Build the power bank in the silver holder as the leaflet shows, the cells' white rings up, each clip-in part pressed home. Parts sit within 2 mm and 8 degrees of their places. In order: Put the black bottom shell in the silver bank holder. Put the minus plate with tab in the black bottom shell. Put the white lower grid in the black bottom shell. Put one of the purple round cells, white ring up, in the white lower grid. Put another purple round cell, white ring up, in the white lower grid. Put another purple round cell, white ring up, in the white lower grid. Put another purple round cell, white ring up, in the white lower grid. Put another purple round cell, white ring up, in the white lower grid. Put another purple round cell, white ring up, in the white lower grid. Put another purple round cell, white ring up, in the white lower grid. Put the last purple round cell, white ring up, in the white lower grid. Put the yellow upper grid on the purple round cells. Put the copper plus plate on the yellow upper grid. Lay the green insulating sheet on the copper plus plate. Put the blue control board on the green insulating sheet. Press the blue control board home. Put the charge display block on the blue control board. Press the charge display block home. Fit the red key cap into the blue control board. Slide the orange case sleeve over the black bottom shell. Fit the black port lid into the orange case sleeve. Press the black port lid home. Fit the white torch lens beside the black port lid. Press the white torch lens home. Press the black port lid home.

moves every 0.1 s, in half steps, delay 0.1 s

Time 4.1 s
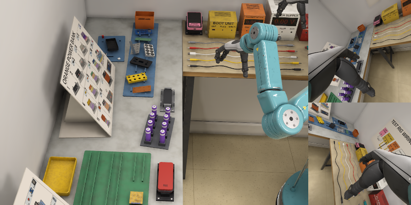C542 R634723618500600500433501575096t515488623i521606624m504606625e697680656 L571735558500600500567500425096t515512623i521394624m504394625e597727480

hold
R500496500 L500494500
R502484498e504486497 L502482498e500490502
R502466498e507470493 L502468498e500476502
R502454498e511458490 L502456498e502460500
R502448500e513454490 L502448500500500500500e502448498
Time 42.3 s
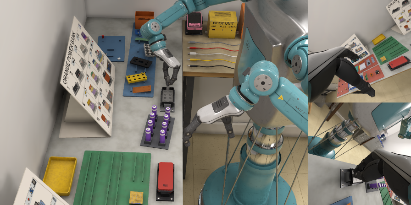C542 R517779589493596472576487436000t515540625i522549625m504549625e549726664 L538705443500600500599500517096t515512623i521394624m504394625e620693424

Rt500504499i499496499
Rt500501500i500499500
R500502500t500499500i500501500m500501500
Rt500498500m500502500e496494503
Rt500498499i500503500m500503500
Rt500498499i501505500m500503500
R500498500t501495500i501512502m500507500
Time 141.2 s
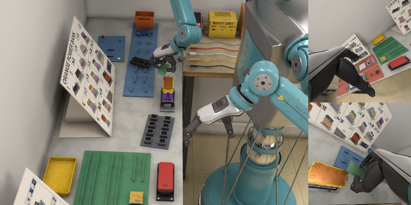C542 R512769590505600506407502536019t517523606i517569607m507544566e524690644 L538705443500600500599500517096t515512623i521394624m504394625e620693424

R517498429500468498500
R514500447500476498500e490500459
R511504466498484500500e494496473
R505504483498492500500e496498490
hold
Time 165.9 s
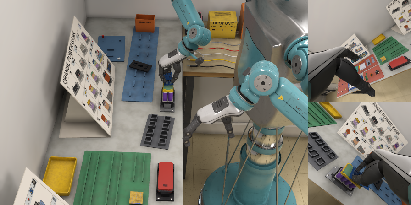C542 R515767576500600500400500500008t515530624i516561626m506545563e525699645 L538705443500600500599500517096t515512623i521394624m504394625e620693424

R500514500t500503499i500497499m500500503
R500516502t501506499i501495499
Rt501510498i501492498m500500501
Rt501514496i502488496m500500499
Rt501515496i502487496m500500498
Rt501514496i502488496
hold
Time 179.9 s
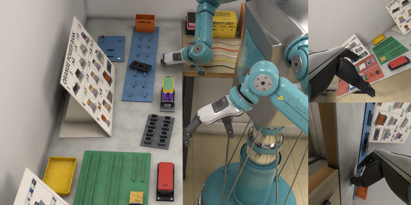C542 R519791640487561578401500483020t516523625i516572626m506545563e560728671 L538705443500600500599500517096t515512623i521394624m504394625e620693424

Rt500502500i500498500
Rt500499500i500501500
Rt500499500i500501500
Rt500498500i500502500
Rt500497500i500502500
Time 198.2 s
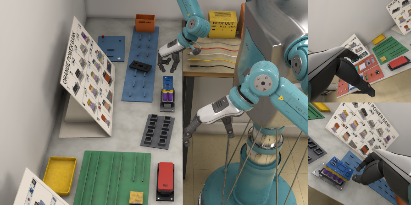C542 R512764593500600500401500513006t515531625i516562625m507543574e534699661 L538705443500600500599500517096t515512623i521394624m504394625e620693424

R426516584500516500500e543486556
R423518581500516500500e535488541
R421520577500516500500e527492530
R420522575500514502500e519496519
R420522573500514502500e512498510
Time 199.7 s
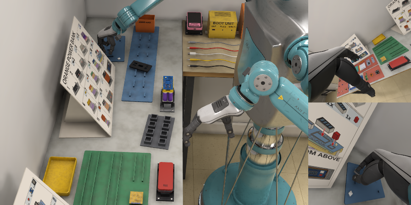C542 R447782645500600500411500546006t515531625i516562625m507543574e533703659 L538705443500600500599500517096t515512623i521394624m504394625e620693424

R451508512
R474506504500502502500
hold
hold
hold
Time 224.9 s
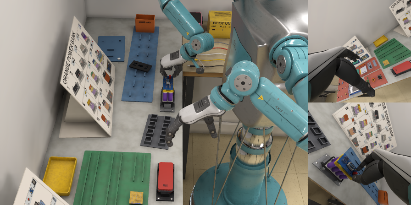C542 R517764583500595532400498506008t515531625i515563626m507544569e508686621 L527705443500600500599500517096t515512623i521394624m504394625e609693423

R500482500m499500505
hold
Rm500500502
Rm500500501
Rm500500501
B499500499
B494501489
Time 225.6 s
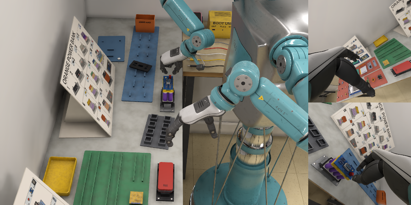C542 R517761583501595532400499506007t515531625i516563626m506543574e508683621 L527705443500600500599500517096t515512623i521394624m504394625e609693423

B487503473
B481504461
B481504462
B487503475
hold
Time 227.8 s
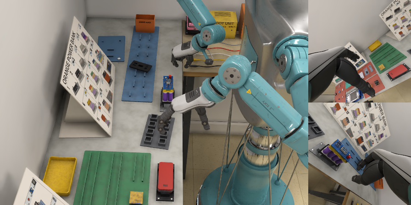C542 R529760592504595532402499517023t515522626i516575628m505544587e524683631 L522705452500600500600500505096t515512623i521394624m504394625e602693423

Rt501466497i507531497m500558539
Ri506519497m501545518
Ri505509498m501526502
Rm501511499
hold
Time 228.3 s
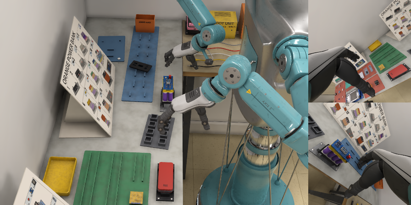C542 R529760592504595532402499517096t516488623i524604625m506603625e524683631 L522705452500600500600500505096t515512623i521394624m504394625e602693423

hold
hold
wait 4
R493498519498508500500t500506501i500499500m500498500
R484496543496516501500t500511501i500493500m500492500
R476494568494524501500t499515501i500489500m500487500
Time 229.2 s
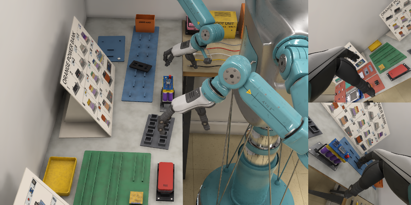C542 R527760596506595530403499523094t516493624i524601626m506603625e525682636 L522705452500600500600500505096t515512623i521394624m504394625e602693423

R471494587494530501500t499513500m500488500e533484594
R469494598492534503500t500505500i500491499m500489500e544482602
R465494602492536503500t500504500i500495500m500495500e554484603
R465496602492536503500t500503500i500499500m501500500e561492596
R465500602495536505500t500508500i500499500m500499500e561498584
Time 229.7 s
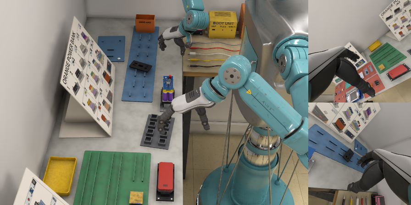C542 R519759621512597521414500552068t515506624i524588625m506589625e538678663 L522705452500600500600500505096t515512623i521394624m504394625e602693423

R466502604495538505500t500501500m500498500e564500577
R465502602495538505500t500505500i500496500m500496500e568518573
R467502602495536507500t500497500i500499500m500498500e566528561
R467506604495536507500
R467508602495536507500e552522538
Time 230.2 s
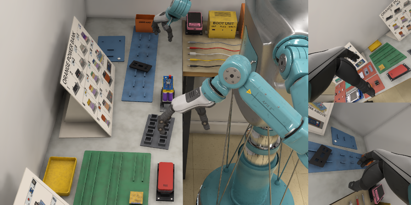C542 R511759646513598512434500575063t515509624i524586625m506587625e552681678 L522705452500600500600500505096t515512623i521394624m504394625e602693423

R467510600495536507500
R467512602497536509500
R467512602497536509500
R467514600497536509500
R467514600497538509500
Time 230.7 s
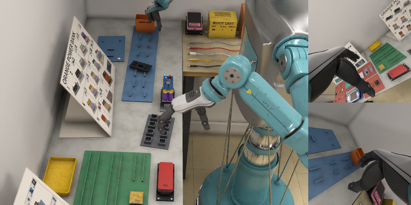C542 R502762672509600503463500593065t515507624i524587625m506587625e562686685 L522705452500600500600500505096t515512623i521394624m504394625e602693423

R467516602499538508500
R467518600499536508500e480504489
R468520594499534508500
R471520585501530508500
R478516566501524508500
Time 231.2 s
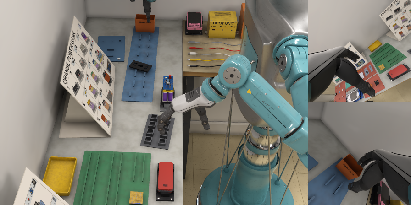C542 R493768701503600499498501600065t515507624i524587625m506587625e558689683 L522705452500600500600500505096t515512623i521394624m504394625e602693423

R482510543501516506500
R491504520
hold
hold
hold
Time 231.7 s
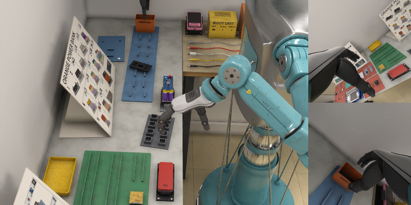C542 R490769707500600499505501600065t515507624i524587625m506587625e556690681 L522705452500600500600500505096t515512623i521394624m504394625e602693423

R500520500
R498536500
R498540498
R500530498t500503500i500497500m500497500
R500518500t500505500i500494500m500495500
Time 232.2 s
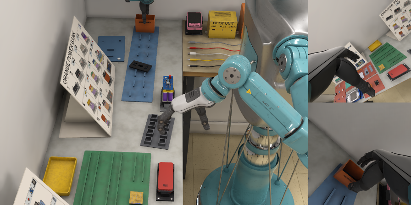C542 R490776707500600500505500600065t515507624i524587625m506587625e554694679 L522705452500600500600500505096t515512623i521394624m504394625e602693423

R500508500m500495500
Rt500505500i500495500m500495500
Rt500504500i500495500m500495500
Rt500504500i500495500m500495500
Rt500504500i500495500m500495500
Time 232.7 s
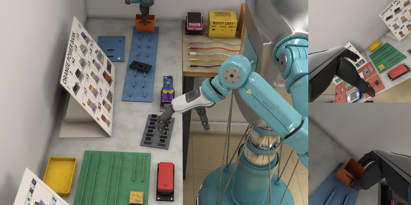C542 R490777707500600500505500600050t515514624i524578625m506579625e553694679 L522705452500600500600500505096t515512623i521394624m504394625e602693423

Rt500504500i500495500m500495500
Rt500504500i500495500m500495500
Rt500505500i500498500m500498500
R500498500t501518497i499493499m500493498
R500488500t502530493i499487497m500488496
R499476496500498500500t503533491i498485497m499485495
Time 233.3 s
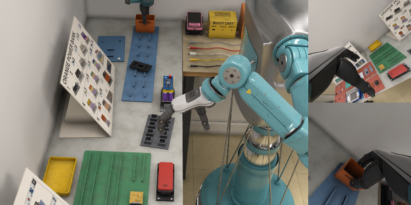C542 R490777707500600500505500600043t515517624i524575625m506575625e554694679 L522705452500600500600500505096t515512623i521394624m504394625e602693423

R504470475500492500500t503534490i498482496m499483494e518476513
R510470448500482500500e523476519
R516474423500472500500e532476521
R518476406500468500500m500483495
R519474400500466500500
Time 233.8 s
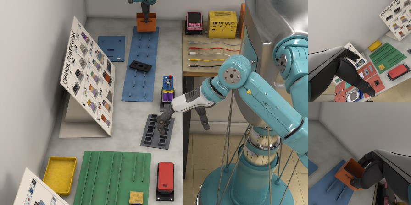C542 R492770694500600500490500599042t515518624i523575625m506575625e560688684 L522705452500600500600500505096t515512623i521394624m504394625e602693423

R519474398500464500500
R519476400500464500500
R519476400498464498500e500488500
R519476398498464498500e493484497
R519474398500464498500
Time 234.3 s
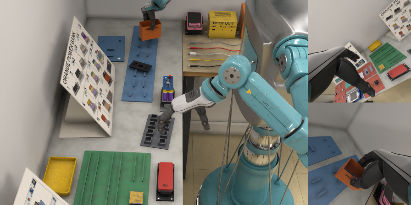C542 R498763667500600500458500591042t515518624i523575625m507575625e562686685 L522705452500600500600500505096t515512623i521394624m504394625e602693423

R521476398500464498500
R519476398500464500500
R519478398498464500500
R519480398498464498500e463488473
R519480398500464498500e457480468
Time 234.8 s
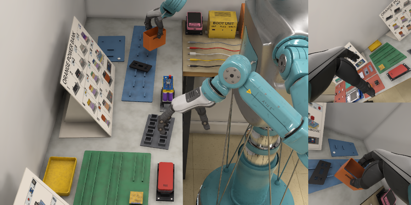C542 R503757640499600500430500572042t515518624i523575625m507575625e555684680 L522705452500600500600500505096t515512623i521394624m504394625e602693423

R521480398500464500500
R521482398500464500500
R519482398500464498500
R518482396498464498500e451484447
R520482396498464500500e450480439
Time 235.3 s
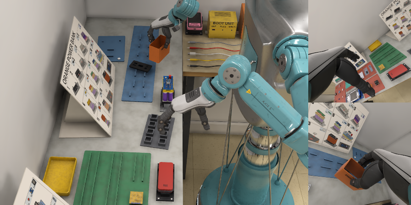C542 R508752613500600501411500545042t515518624i523575625m507575625e541680668 L522705452500600500600500505096t515512623i521394624m504394625e602693423

R520482396500464500500
R519488398500464498500
R517490402498464500500
R519496410500468500500e467494432
R514500431500476500500e476494449
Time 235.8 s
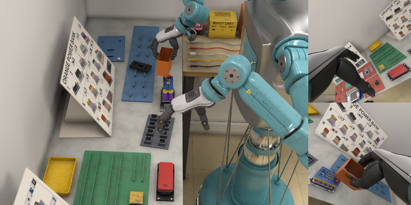C542 R513748586500600500401500513042t515518624i523575625m507575625e530678650 L522705452500600500600500505096t515512623i521394624m504394625e602693423

R509502454498484498500e487498470
R503504479498492498500
hold
hold
hold
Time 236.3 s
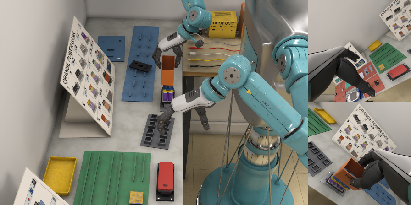C542 R515748577500600500400500503042t515518624i523575625m507575625e528678645 L522705452500600500600500505096t515512623i521394624m504394625e602693423

R504510497500498500500
R505520495500494498500
R506526497
R502526500
R500524500
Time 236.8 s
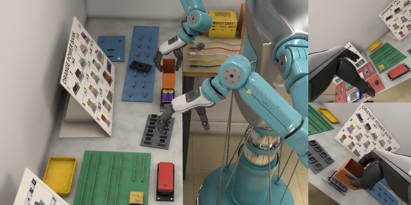C542 R516753577501600500400501501042t515518624i523575625m507575625e528681645 L522705452500600500600500505096t515512623i521394624m504394625e602693423

R500520500
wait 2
R500500500
hold
R500504500
R500518500
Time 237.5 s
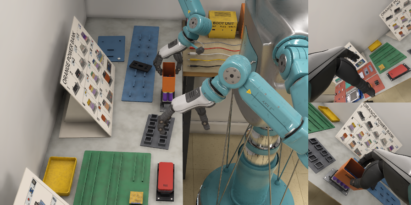C542 R516756577501600500400501501042t515518624i523575625m507575625e527683645 L522705452500600500600500505096t515512623i521394624m504394625e602693423

R500534500500502500500
R498548500e496528486
R500552498500504500500e496530484
R500544498e496526490
R500530500
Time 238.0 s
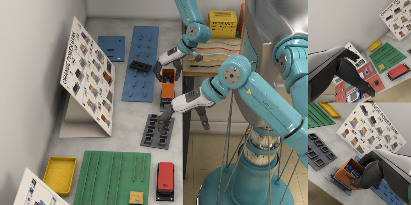C542 R516767576502600500400502503042t515518624i523575625m507575625e527690642 L522705452500600500600500505096t515512623i521394624m504394625e602693423

R500514500
R500504500
hold
hold
R500508500t504542485i498478494m499479492
R500514500t504544483i498477493m499478491
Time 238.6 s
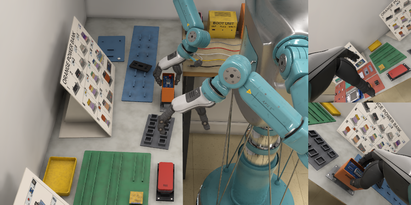C542 R515769576501600500400501503042t515518624i523574625m506574625e526691642 L522705452500600500600500505096t515512623i521394624m504394625e602693423

R500520500500500500500
R500526500i498477494m499478492
R500528502
R502528502
hold
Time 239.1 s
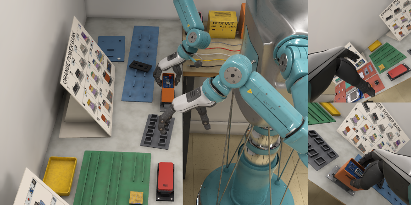C542 R515770576500600499400500503041t514517624i523573625m506573624e527692642 L523705452500600500600500505096t515512623i521394624m504394625e602693423

hold
R502518502
R502508502
R502500500
R502494500
R502492500
hold
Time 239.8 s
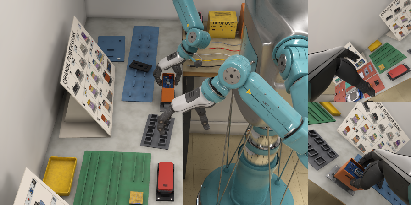C542 R515769576501600500400501503041t515518624i523574625m506574625e527692642 L522705452500600500600500505096t515512623i521394624m504394625e602693423

hold
R500498500t502524495i499488498m500488497
R500500500t500499500i500499500m500499500
Ri500501500m500501500
Rt500499500i500502500m500502500
Rt500499500i500502500m500502500
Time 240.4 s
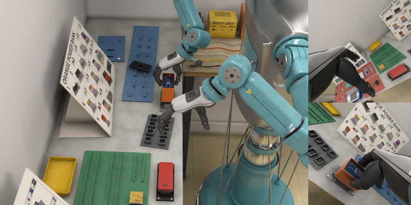C542 R515769576501600499400501503047t515515624i523576625m506576625e527692642 L522705452500600500600500505096t515512623i521394624m504394625e602693423

Rt500498500i500502500m500502500
Rt500492500i500508500m500508500
R500498500t500492500i500510500m500510500e498490498
R500488500t500494500i500508500m500507500
R500474500t500499500i500503500
R498464502500502500500
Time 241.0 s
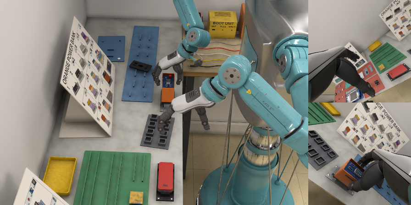C542 R515768576501600499400501503064t515507624i524586626m506586625e527690642 L522705452500600500600500505096t515512623i521394624m504394625e602693423

R497464507500508500500i500499500
R492474515500518500500
R488488526500528500500
R483496531500534502500e501498506
R483500533500538502500e500500502
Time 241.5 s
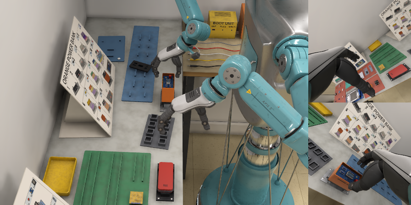C542 R514761581501600499402501519063t515508624i524585626m506586625e527687644 L522705452500600500600500505096t515512623i521394624m504394625e602693423

R483498533500538502500
R483500533500538500500
R483500533500538500500
R483500533500536502500
R483500533500536502500
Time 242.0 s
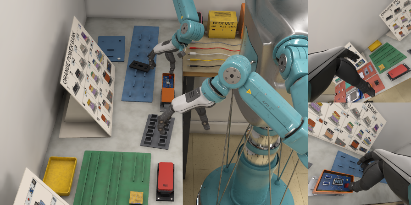C542 R509761589500600499414500551063t515508624i524585626m506586625e528689646 L522705452500600500600500505096t515512623i521394624m504394625e602693423

R485502533502538500500
R483504533502538500500e500504500
R483506531500536502500e500502502
R483510533500536502500
R483514533500538502500
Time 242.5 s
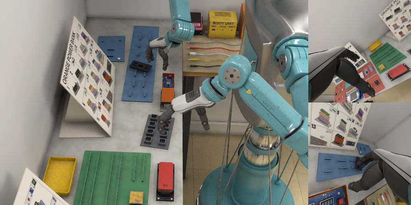C542 R504762598499600499436500577063t515508624i524585626m506586625e528691647 L522705452500600500600500505096t515512623i521394624m504394625e602693423

R483518533500538502500
R485522533502536500500
R483524533502536500500
R483524531500536502500
R483524531500536502500
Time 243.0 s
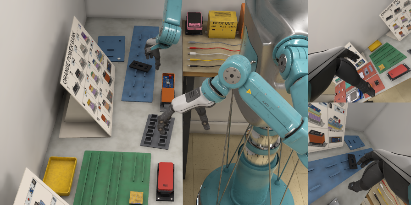C542 R500767606498600501463499593063t515508624i524585626m506586625e529695647 L522705452500600500600500505096t515512623i521394624m504394625e602693423

R485524533500538502500e502512498
R483524533500538502500
R483522533502536500500
R483522533502536500500
R483524533500536502500
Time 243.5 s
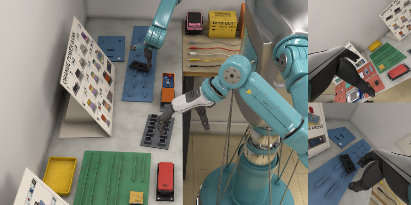C542 R495774616498600502500498600063t515508624i524585626m506586625e530701646 L522705452500600500600500505096t515512623i521394624m504394625e602693423

R483524531500536502500
R485524533502536500500
R485522531502536500500
R486520526500532500500
R487514520500524502500
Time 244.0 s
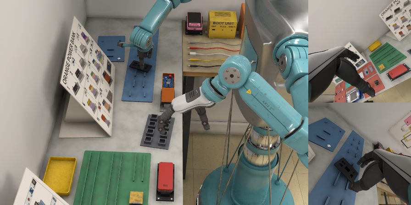C542 R491780624499600504533497594063t515508624i524585626m506586625e530706644 L522705452500600500600500505096t515512623i521394624m504394625e602693423

R492510515500516502500
hold
R498502502500502500500
hold
hold
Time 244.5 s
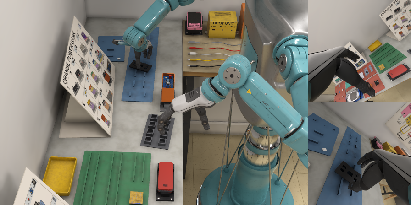C542 R489782627499600504543497590063t515508624i524585626m506586625e530707643 L522705452500600500600500505096t515512623i521394624m504394625e602693423

R500516500496498499500
R500532502493498497500
R500534502e501510494
R500524500t501502500i500498500m500497500
R500512500t501505500i500496500m500495500
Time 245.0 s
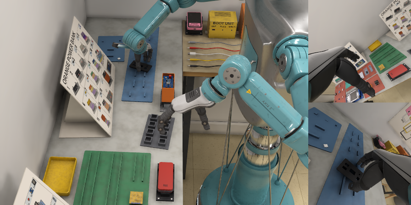C542 R489787627500600501542499591063t515508624i524585626m506586625e530709642 L522705452500600500600500505096t515512623i521394624m504394625e602693423

R500506500i500496500
Rt500504500i500495500m500495500
Rt500504500i500495500m500495500
Rt500504500i500495500m500495500
Rt500504500i500495500m501495500
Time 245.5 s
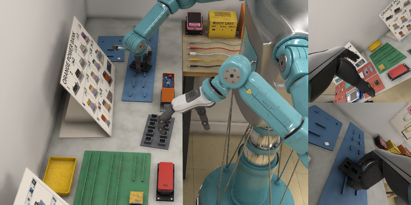C542 R490788627500600501542499591050t515514624i523579626m506579626e530710642 L522705452500600500600500505096t515512623i521394624m504394625e602693423

Rt500504500i500495500m501494500
Rt500499500i500499500
Rm500494500
Rt500502500i500498500m500498499
R500488498t500507499i500496499m500497498
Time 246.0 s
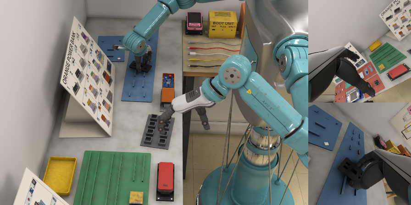C542 R490788627500600501542499591047t515514625i524576626m506575626e530710642 L522705452500600500600500505096t515512623i521394624m504394625e602693423

R501478496498496500500t500512498i500494499m500497498
R506474489498486500500t500513498m500496499
R511476482500476500500i499494499m500495499
R516478475502468500500t501511499
R517476469500464500500
